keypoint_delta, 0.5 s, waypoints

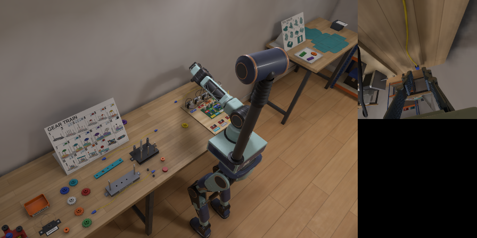R 364 1340 1805, 50 72 48, -69 0 72, 32. Base. Camera 1384, 7 71 70, 100 -9 0

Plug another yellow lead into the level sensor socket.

R517526513497498507494498504 B500500500
